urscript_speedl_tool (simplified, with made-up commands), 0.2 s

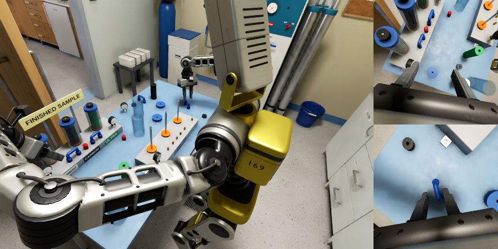R 60 645 997, 11 97 -21, -89 0 -46, 32. L -391 493 388, 15 88 45, 95 0 -31, 72. Base. Camera 717, 5 66 75, 100 -8 0

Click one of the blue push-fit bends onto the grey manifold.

right: speedl(in_tool([-0.011, 0.009, 0.055, -0.02, 0.03, -0.06]), a=5)
right: rq_move(181)
left: speedl(in_tool([0.000, 0.000, 0.000, 0.00, 0.00, 0.00]), a=5)
left: rq_move(88)
set_base([0.000, 0.000, 0.00])
